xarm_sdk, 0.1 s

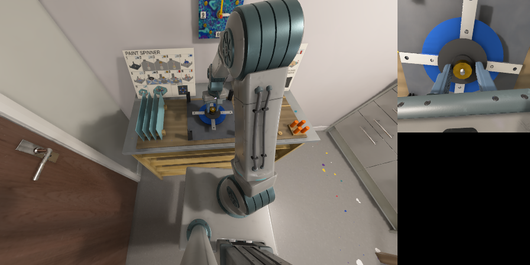R 486 102 91, -1 0 -100, -27 96 0, 40. Base. Camera -9 154 660, 51 3 -86, 5 -100 0
arm.set_servo_cartesian([485.9, 101.5, 91.5, 179.9, -0.6, -164.2])
arm.set_gripper_position(313)
base.move(0.0, 0.0, 0.0)

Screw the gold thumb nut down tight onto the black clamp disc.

arm.set_servo_cartesian([486.0, 100.9, 91.5, 179.9, -0.6, -158.2])
base.move(0.1, 0.0, 0.0)
